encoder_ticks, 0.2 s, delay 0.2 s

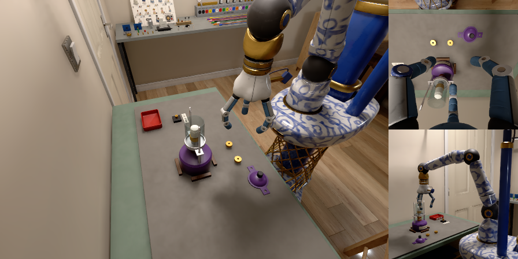R joints -7 15 4 94 -1 70 -36, 497 79 222, 1 1 -100, 69 73 1, 76, tips 0 -46 147, 40 23 146, -40 23 146. Torso joints 529. Base. Camera 804 342 567, -35 -62 -70, -86 51 -2
1974,2222,2096,3116,2038,2848,1642,76,0,-46,147,40,23,146,-40,23,146,529,0,0,2048

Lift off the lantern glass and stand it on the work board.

2037,2338,2070,2901,2035,2949,1551,76,0,-46,147,40,23,147,-40,23,146,529,0,0,2048
